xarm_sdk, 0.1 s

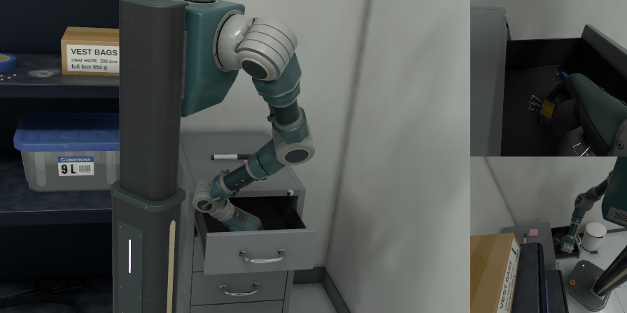R 374 1 15, 49 11 -86, 22 -98 0, 15, tips 16 26 124, 15 67 125, 7 45 64, -10 43 57, -22 42 52. Camera -938 -728 945, 78 48 -41, 55 -83 8
arm.set_servo_cartesian([373.5, 1.4, 15.0, -179.8, -30.3, 12.5])
arm.set_gripper_position(134)
arm.move_thumb(15.8, 25.6, 123.8)
arm.move_index(15.5, 67.0, 124.8)
arm.move_middle(6.6, 44.6, 64.3)
arm.move_ring(-9.8, 42.8, 57.1)
arm.move_little(-22.0, 41.8, 51.6)

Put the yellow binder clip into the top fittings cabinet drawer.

arm.set_servo_cartesian([373.6, 1.5, 15.1, -179.8, -30.3, 12.5])
arm.set_gripper_position(143)
arm.move_thumb(15.8, 24.6, 123.8)
arm.move_index(15.4, 68.0, 124.8)
arm.move_middle(6.6, 45.6, 62.7)
arm.move_ring(-9.8, 42.8, 55.9)
arm.move_little(-21.9, 41.8, 50.4)
